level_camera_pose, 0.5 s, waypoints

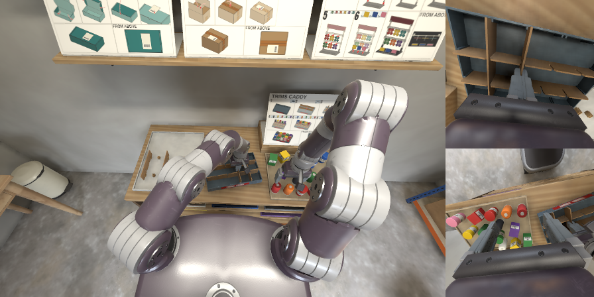R 288 707 318, 0 100 0, -100 0 4, 94. L 83 874 467, -1 100 2, -98 -1 -18, 2. Base. Camera 1754, 0 82 57, 100 0 0
R572677330500600500400500504094 L521719367499600502402499482002 B500500500

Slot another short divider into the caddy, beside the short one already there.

L521722367499600502402500482000
